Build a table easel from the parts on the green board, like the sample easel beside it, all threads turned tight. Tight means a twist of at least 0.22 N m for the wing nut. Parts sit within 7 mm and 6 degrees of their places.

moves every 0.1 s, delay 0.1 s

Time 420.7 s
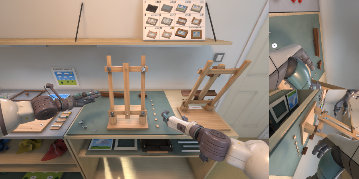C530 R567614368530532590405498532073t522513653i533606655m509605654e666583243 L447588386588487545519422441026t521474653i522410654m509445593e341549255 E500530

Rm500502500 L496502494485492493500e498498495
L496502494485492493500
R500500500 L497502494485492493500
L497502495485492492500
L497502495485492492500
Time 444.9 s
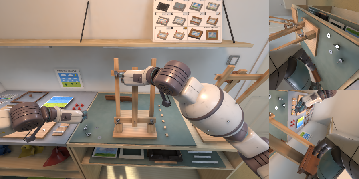C530 R505553376501526596400501501068t522513653i534602655m509602654e619599298 L423611367482552583403479492026t521474653i522410654m509445593e336551238 E500530

Rt500497500m500503500
hold
hold
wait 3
R500498495
R500496485
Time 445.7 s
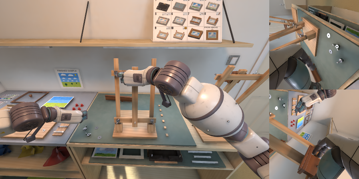C530 R505553376501526596400501501078t521509653i534607655m509607654e619599298 L423611367482552583403479492026t521474653i522410654m509445593e336551238 E500530

R500494477
R500494474
R500495480
R499498490
hold
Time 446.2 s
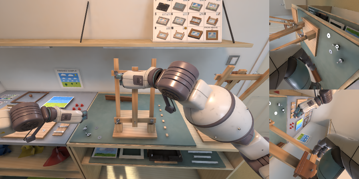C530 R505550366501526597400501501078t521509653i534607655m509607654e620598298 L423611367482552583403479492026t521474653i522410654m509445593e336551239 E500530

hold
R500500501
hold
hold
Lt500504501i499494502
Lt500516502i499481502
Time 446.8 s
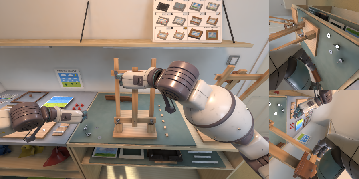C530 R505550366501526596400501501078t521509653i534607655m509607654e620598298 L423611367482552583403479492026t521474653i522410654m509445593e336551238 E500530

Lt501527502i500473501
Lt501530499i501468497
Lt500525496
hold
Li500497499
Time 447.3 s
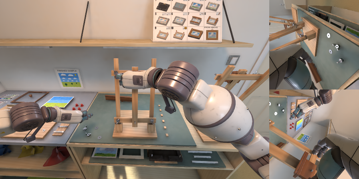C530 R505550366501526596400501501078t521509653i534607655m509607654e620598298 L423611367482552583403479492080t521509653i522373654m509445593e336551238 E500530

hold
Lt500496501i499501500
R506500493497500501500 L502502501497501500500t500490501i499505501
R513500484493499502500 L506506502492502501500t500487501i499508501
R524502478489498503500 L509508503487503502500t500487501i500507500
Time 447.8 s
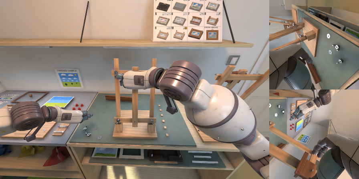C530 R507550362500531595400499500078t521509653i534607655m509607654e623597297 L425612367483556581403478494071t521504653i521381656m509445593e336551241 E500530

R535504475485498504500 L512508504484505502500t500489500i500506499
R542509477483499503500 L514507505482506502500t500489500i500505498
R544514482483500503500e538493467 L514508505481506502500t500490499i500506499
R543521489483501503500 L513508506481505501500t501490493i500508500
R541526494484503502500 L513508507481505501500t502488485i500510497
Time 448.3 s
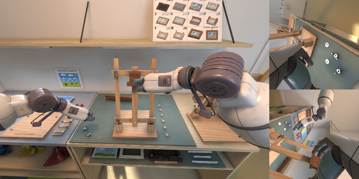C530 R525556352496553585400493499078t521509653i534607655m509607654e638593285 L430617369487576564404475510052t521489653i521389654m509445593e340550254 E500530

R539529499485505501500 L514507508481506501500t502490483i501511491e518497538
R537532501486506500500 L514508508481506500500i502510486e520498538
R535534503488507500500 L513510507481506500500t501495493i503509484e522501538
R532537505490508500500 L513512507481506499500t500493497i502509489
R527540508491509499500 L512514508481506499500i501505495
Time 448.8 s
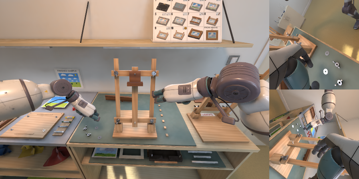C530 R546573351502572569401492511078t521509653i534607655m509607654e652592267 L438622371493593535406482529029t524475634i524407638m509445593e350550273 E500530

R522542510492509499500 L510517508482506499500t500499500
R518544511494509499500 L507523507483506498500i500503500
R517545511495508499500 L505527506484505498500
R518541508497506500500 L503527504488503498500t500499500i500501500
R519536504498504500500e506507476 L502523503493502499500t500496499i500503499m500501499
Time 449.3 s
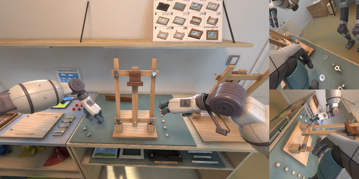C530 R558597356513580558404496527078t521509653i534607655m509607654e656596256 L443633373499600505409497542023t524473634i525413635m509445593e364556291 E500530

R518527500 L500514500496501500500t500498500i500501500m500501500
R515518499500501500500 Lt500498499i500503499m500500499
R509510499 Lt500499500i500499500m499500500
R502504499 Li500499500
Lm500500501
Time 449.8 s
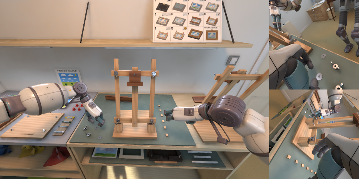C530 R565609356514581557405496530078t521509653i534607655m509607654e660597246 L443639373500600500410500543019t524469633i525415635m508446592e368560295 E500530

L500501501t500501500
hold
L500505499
L500512496501501500500
L500516496
